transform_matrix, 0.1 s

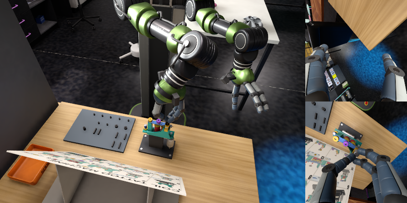R 550 139 1049, -3 5 -100, -54 84 5, 0, tips 0 -9 144, 12 12 147, -12 -2 142. L 413 404 1009, 61 33 -72, -63 -34 -69, 126, tips 0 75 145, 12 -74 147, -12 -74 147. Base. Camera 952 165 1533, -68 -13 -72, -20 98 1
right matrix: -0.843 -0.537 -0.028 0.550 -0.537 0.842 0.046 0.139 -0.001 0.054 -0.999 1.049; gripper: 0.000; thumb: 0.000 -0.009 0.144; index: 0.012 0.012 0.147; middle: -0.012 -0.002 0.142
left matrix: 0.479 -0.632 0.609 0.413 -0.878 -0.343 0.334 0.404 -0.002 -0.695 -0.719 1.009; gripper: 0.126; thumb: 0.000 0.075 0.145; index: 0.012 -0.074 0.147; middle: -0.012 -0.074 0.147
base: 0.000 0.000 0.000

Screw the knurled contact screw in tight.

right matrix: -0.908 -0.419 -0.014 0.550 -0.419 0.907 0.046 0.139 -0.006 0.048 -0.999 1.050; thumb: 0.000 0.013 0.131; index: 0.012 -0.012 0.136; middle: -0.012 -0.010 0.138
left matrix: 0.479 -0.632 0.609 0.413 -0.878 -0.342 0.334 0.404 -0.003 -0.695 -0.719 1.008
